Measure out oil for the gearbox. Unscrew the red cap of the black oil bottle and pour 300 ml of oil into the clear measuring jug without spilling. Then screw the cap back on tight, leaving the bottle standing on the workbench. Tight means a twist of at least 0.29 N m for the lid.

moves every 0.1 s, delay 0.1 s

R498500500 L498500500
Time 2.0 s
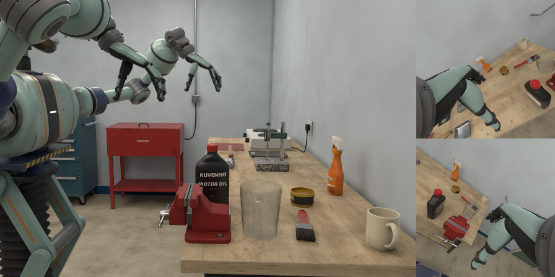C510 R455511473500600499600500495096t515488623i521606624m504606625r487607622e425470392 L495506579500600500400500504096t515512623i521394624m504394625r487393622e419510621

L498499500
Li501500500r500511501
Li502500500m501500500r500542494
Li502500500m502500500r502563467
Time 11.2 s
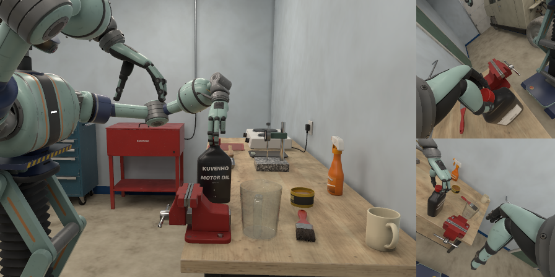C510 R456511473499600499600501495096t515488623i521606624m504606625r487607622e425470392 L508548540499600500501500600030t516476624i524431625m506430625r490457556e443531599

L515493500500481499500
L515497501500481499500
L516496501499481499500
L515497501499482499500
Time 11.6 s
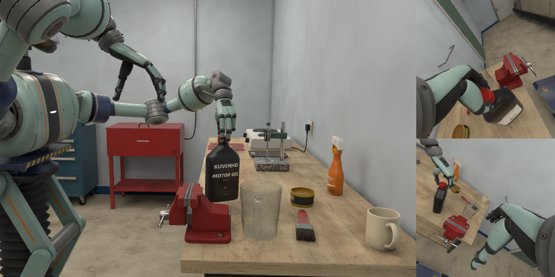C510 R456511473499600499600501495096t515488623i521606624m504606625r487607622e425470392 L515547540500600500473500596030t516476624i524431625m506430625r490457555e443530599

L513499500500483499500
L508506500500487499500
L503513500500493499500
L500516500500497500500
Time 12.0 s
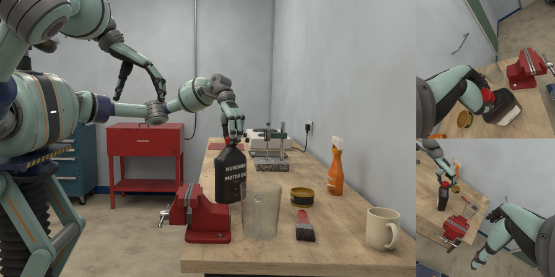C510 R456511473499600499600501495096t515488623i521606624m504606625r487607622e425470392 L520551540500600500456500590030t516476624i524431625m506430625r490457555e442532599

L499513500e505506491
L498506500e505501492
L497500500
hold
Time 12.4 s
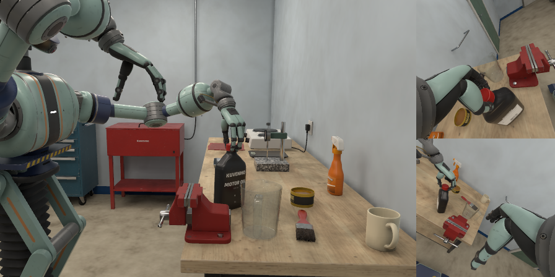C510 R455511473499600499600500495096t515488623i521606624m504606625r487607622e425470392 L520555540500600500455500589030t516476624i524431625m506430625r490457555e442533600

hold
L499501501t502471490i498515495m499515494
L499499501t500490498i499505499m500505499
L498493500t500501500i500499500m501500500
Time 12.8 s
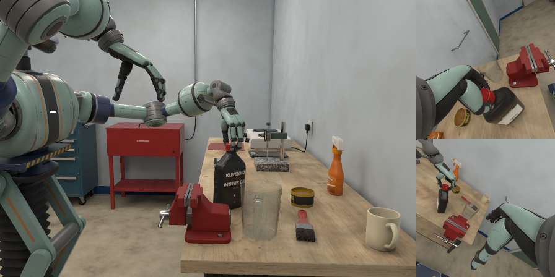C510 R455511473499600499600500495096t515488623i521606624m504606625r487607622e425471392 L520555540500600500455500589031t516477624i524431625m506429625r490457555e442533600

L499485500m501500500
L503474502m500500499
L506470504t500499500i499500500m500499500
L508475505t500501500i500498500m500497500
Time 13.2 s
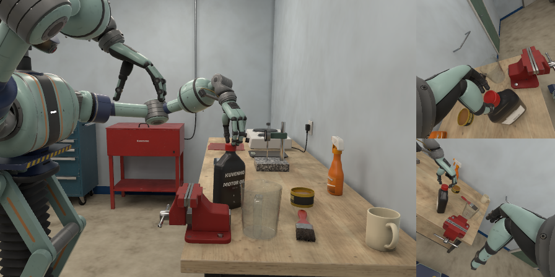C510 R456511473499600499600501495096t515488623i521606624m504606625r487607622e425471392 L522546541500600500455500589033t516478624i524430625m507429625r490457555e444528598

L509485505t499506500i500494500m500493500r500502505
L506493504t499508500i500491500m500491500r500501505
Lt499510500i500489500m500490500r500501505
Lt500510500i500490500m500490500r500501505
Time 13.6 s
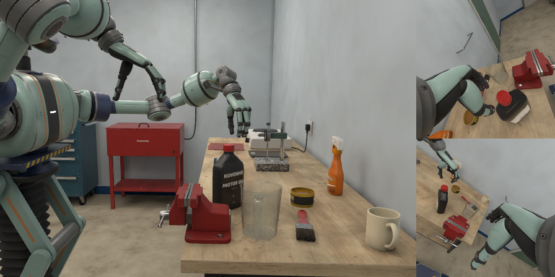C510 R456511473499600499600501495096t515488623i521606624m504606625r487607622e425471392 L525542543500600500455500589050t515485624i523421625m507419625r490458560e446526595

Lt500507500i500494500m500494500r500501505
Lt500503500m500498500r500501504
Lr500501502
R499500502501501499500
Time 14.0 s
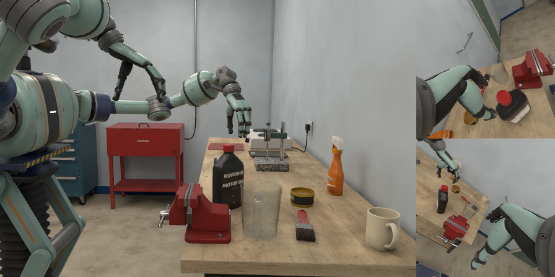C510 R455511473500600499600500495096t515488623i521606624m504606625r487607622e425471392 L525542543500600500455500589062t515492624i523415626m507414625r490459565e446526595

R505503508504504498500
R511506516507507496500
R515509522510510495500
R517510525512512494500
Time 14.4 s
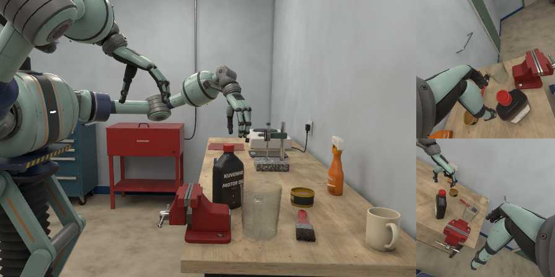C510 R460513479505600508599496486096t515488623i521606624m504606625r487607622e428471396 L525542543500600500455500589062t515492624i523415626m507414625r490460566e446526595

R517511525512513493500
R517512526513513493500
R517512526513513493500
R518512526513513493500
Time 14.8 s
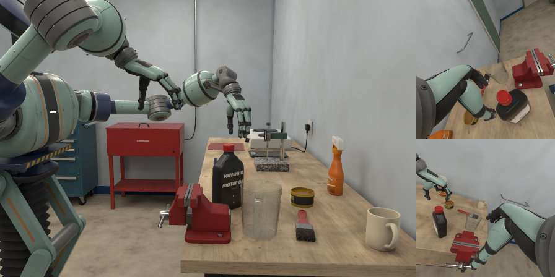C510 R469519491518596524594491466096t515488623i521606624m504606625r487607622e435473405 L525542543500600500455500589062t515492624i523415626m507414625r490460566e446526595

R518512526512513494500
R518512526513513494500
R517512526513513493500
R517512526512513493500
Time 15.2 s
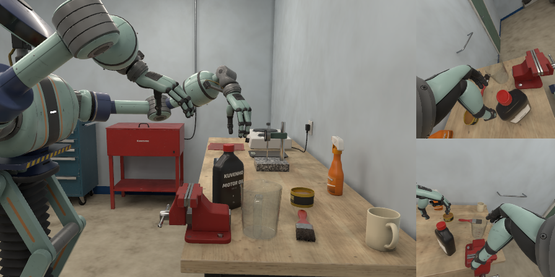C510 R478524502532588536584491447096t515488623i521606624m504606625r487607622e441476417 L525543543500600500455500589062t515492624i523415626m507414625r490460566e446526595

R517512526512513493500
R517513527513513493500
R518515527513513493500
R518517527512513493500r500499500
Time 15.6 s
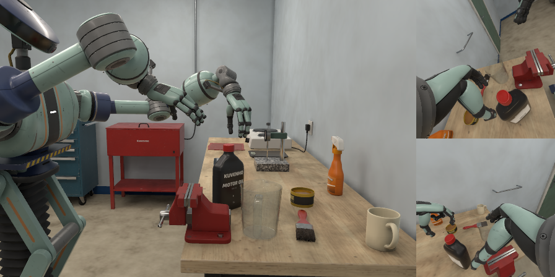C510 R487529513548577543572494430096t515488623i521606624m504606625r487607622e446482431 L525542543500600500455500589062t515492624i523415626m507414625r490460566e446526595

R518527526511512494500t500501500i500499500m500499500
R517537523510510495500m500498500r500499500e514539529
R514546518507507496500t500505501i500496501m500496500r500498500e517557520
R511550512504503498500t500503501i500498501r500497500e516569510
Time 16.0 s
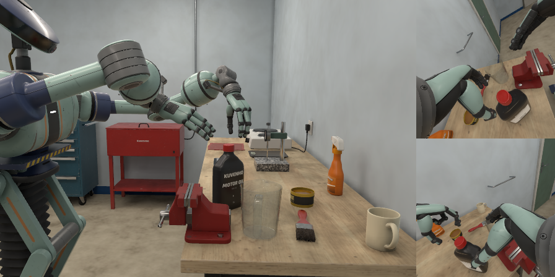C510 R495544523560567544560499420096t515490623i521604625m504604625r488605622e451497443 L525542543500600500455500589062t515492625i523415626m507414625r490460566e446526595

R508553507502501499500e511570506
R506552505i500498500m500498500r500498500e506564503
R504545504t500501500i500498500e501558503
R503535504500500500500m500499500e499542500
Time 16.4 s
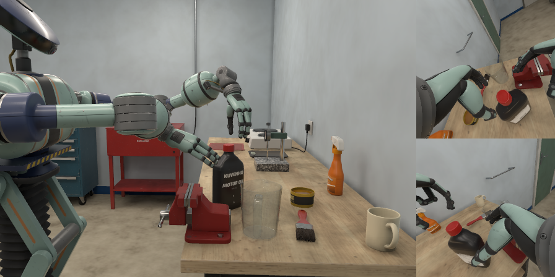C510 R499565526561566545559500420094t515492624i521600625m504601625r488602622e454523446 L525542543500600500455500589062t515492625i523415626m507414625r490460566e446526595

R501522502e498524502
hold
hold
hold
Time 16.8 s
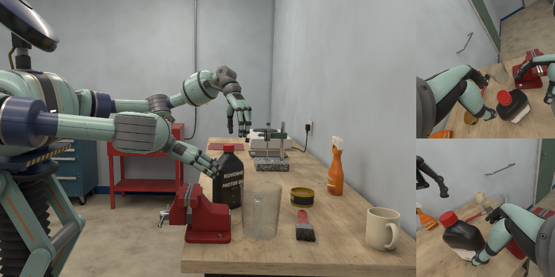C510 R499571527561566545559500420093t515493624i521601625m504601625r488602622e454528446 L525542543500600500455500589062t515492625i523415626m507414625r490460566e445525596

hold
hold
R497498500
hold
hold
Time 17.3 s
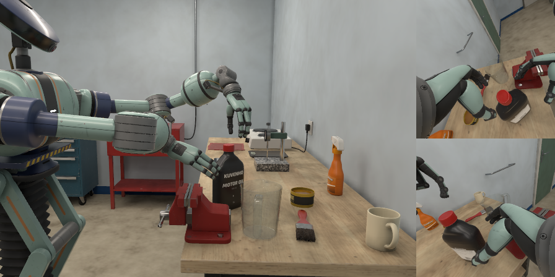C510 R499571527561566545559500420093t515493624i521601625m504601625r488602622e454528446 L525543543500600500455500589062t515492625i523415626m507414625r490460566e445525596

hold
R506506506t500502500i500498500m500498500r500498500 L493500499
R515513512t500503500 L489502499
R521517516i500498500m500499500r500495500e495521517
R524518517t500509501i500495501m500497500r500494500e493525519 L496500500
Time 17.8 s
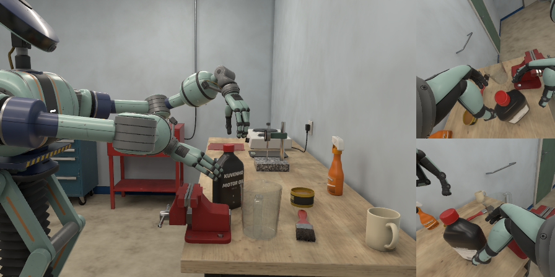C510 R504574530561566545559500419089t515495624i521599625m504600625r488600622e453532450 L523543542500600500455500589062t515492625i523415626m507414625r490460566e444527597

R523516517t500502500i500498500m500498500r500499500e492521520
R521509515t500504500i500496500m500495500r500498500e493509522
R518508514t500502500i500497500m500495500r500496500 L497499500
R515506513i500496500m500495500
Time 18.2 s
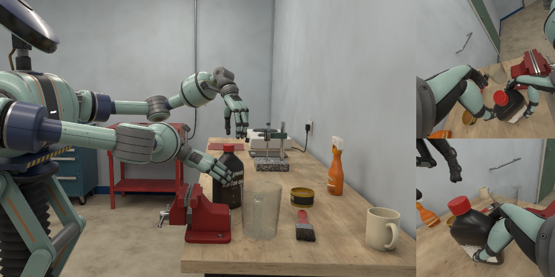C510 R514581537561566545559500419080t515500624i521594626m504596625r488596622e450537459 L523543542500600500455500589062t515492625i523415625m507414625r490460566e444527597

R508503508t500508500i500496500m500498500
R502500502t499500500i500501500m500499500
Rt500502500i500499500m500499500r500498500
Ri500501500m500498500
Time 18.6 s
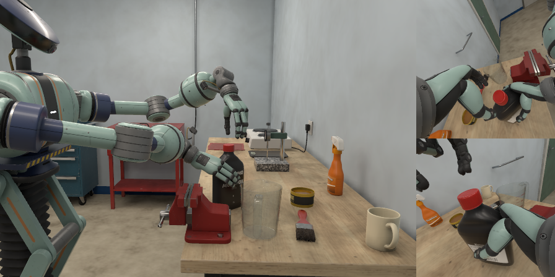C510 R517582540561566545559500420073t515504625i521592626m504593625r488592622e449537461 L523543543500600500455500589062t515492625i523415625m507414625r490460566e444527597

Rt500503500i500501500m500495500r500495500
Rt500503500m500495500r500495500
Rt500503500m500495500r500495500
R498499500t500503500i500501500m500495500r500495500
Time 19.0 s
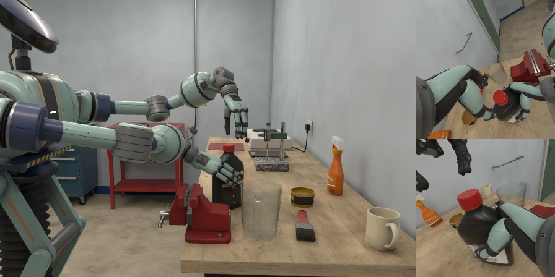C510 R517582540561566545559500420069t515506625i521593626m504588625r488587622e449537461 L523543543500600500455500589062t515492625i523415626m507414625r490460566e444527597

Rt500503500m500495500r500495500
Rt500503500m500495500r500495500
Rt500503500i500501500m500495500r500501500
Rt500503500m500501500
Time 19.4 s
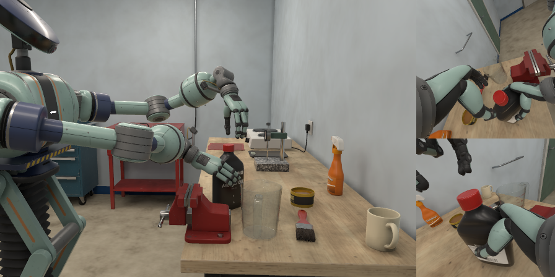C510 R518582540561566545559500420063t515510625i521594626m504583625r488583622e449537462 L523543542500600500455500589062t515492625i523415625m507414625r490460566e444527597

Rt500503500r500502500
Rt500503500i500501500
Rt500503500
Rt500503500
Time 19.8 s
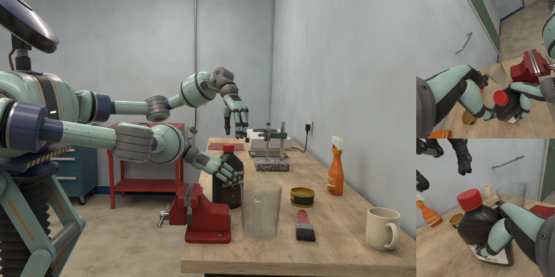C510 R517582540561566545559500420062t515513625i521595626m504584625r488585622e449537462 L523543543500600500455500589062t515492625i523415625m507414625r490460566e444527597

Rt500499500
Rt501514498i500492501m500495499r500498500
Rt502529494i500483501m500491499r500496500
Rt503539489i499478500m500488498
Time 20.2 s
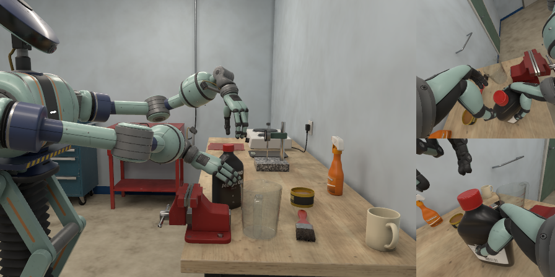C510 R517582540561566545559500420057t516515624i521591626m504584625r488584622e449537462 L523543543500600500455500589062t515492625i523415625m507414625r490460566e444527597

Rt502536489i499485500m500487498r500496500
Rt502538487i500487498m500482496r500492499
hold
hold
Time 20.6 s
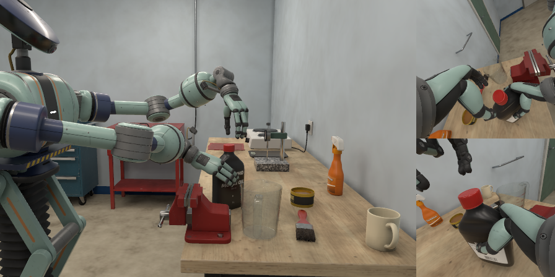C510 R517582540561566545559500420050t516519624i521583626m503583625r487583622e449537462 L523543543500600500455500589062t515492625i523415625m507414625r490460566e444527597

hold
hold
hold
hold
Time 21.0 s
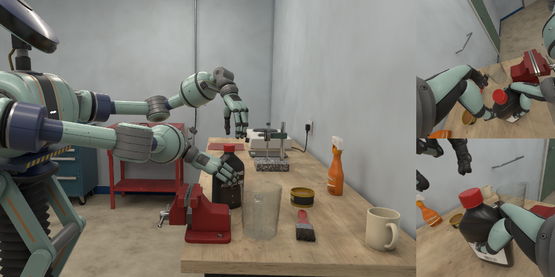C510 R517582540561566545559500420049t517519624i521583626m503583625r487583621e449537462 L523543543500600500455500589062t515492625i523415625m507414625r490460566e444527597

Rt500537487m501482497r501493499
hold
R499501499
R499502500
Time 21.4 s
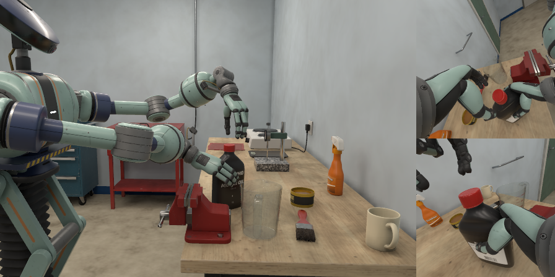C510 R517582540561566545559500420049t517519624i521583626m503583625r487582621e449537462 L523543543500600500455500589062t515492625i523415625m507414625r490460566e444527597

R498503500t499537487
hold
R499502499500500500500
hold
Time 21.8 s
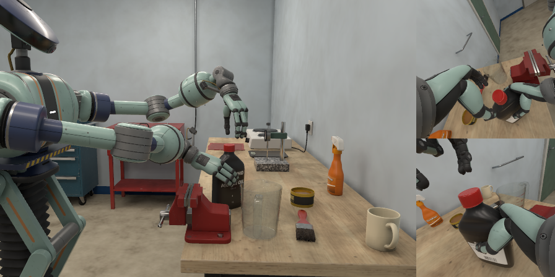C510 R517582540561565545559500420049t517519624i521583626m504583625r488582621e449537462 L522543543500600500455500589062t515492625i523415625m507414625r490460566e444527597

Rt497538487m501483496
hold
L496502497
L491508493
